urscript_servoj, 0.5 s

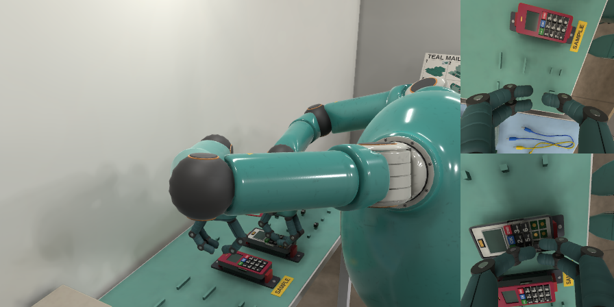R joints 76 27 -75 112 -110 91 106, 310 17 843, -1 1 -100, -99 11 1, 2, tips 0 -11 130, 12 11 132, -12 7 130. L joints 88 81 -82 129 -87 76 -105, 347 249 940, -1 0 -100, -99 -14 1, 12, tips 0 15 130, 12 -14 130, -12 -14 130. Torso joints 480. Base. Camera -147 1015 1555, 48 -79 -39, -86 -51 -2
servoj([1.3258, 0.4664, -1.3040, 1.9616, -1.9134, 1.5858, 1.8417]) # right
rq_move(251) # right
set_thumb([0.000, -0.011, 0.130]) # right
set_index([0.012, 0.011, 0.132]) # right
set_middle([-0.012, 0.007, 0.130]) # right
servoj([1.5301, 1.4217, -1.4256, 2.2593, -1.5247, 1.3329, -1.8405]) # left
rq_move(231) # left
set_thumb([0.000, 0.015, 0.130]) # left
set_index([0.012, -0.014, 0.130]) # left
set_middle([-0.012, -0.014, 0.130]) # left
set_torso([0.480])
set_base([0.000, 0.000, 0.0000])

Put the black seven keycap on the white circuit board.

servoj([1.3198, 0.4653, -1.3075, 1.9584, -1.9215, 1.5825, 1.8528]) # right
rq_move(254) # right
set_thumb([0.000, -0.008, 0.129]) # right
set_index([0.012, 0.007, 0.131]) # right
rq_move(232) # left
set_thumb([0.000, 0.016, 0.130]) # left
